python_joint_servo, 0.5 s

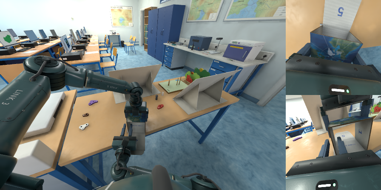R joints 28 -6 -88 80 -62 -80 -89, 428 146 54, 99 12 0, 12 -99 2, 26. L joints 101 23 -121 91 -78 64 68, 480 105 65, -1 0 -100, 11 -99 0, 103. Torso joints 380. Base. Camera 115 13 523, 79 12 -60, 15 -99 0
right.servo_j([0.489, -0.105, -1.538, 1.401, -1.090, -1.391, -1.551])
right.gripper.move(0.026)
left.servo_j([1.768, 0.406, -2.111, 1.587, -1.367, 1.116, 1.194])
left.gripper.move(0.103)
torso.move(0.380)
base.move(0.000, 0.000, 0.000)

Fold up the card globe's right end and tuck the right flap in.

right.servo_j([0.520, 0.194, -1.622, 1.778, -1.063, -1.245, -1.562])
right.gripper.move(0.045)
left.servo_j([1.768, 0.407, -2.112, 1.588, -1.368, 1.115, 1.194])
left.gripper.move(0.095)
torso.move(0.379)
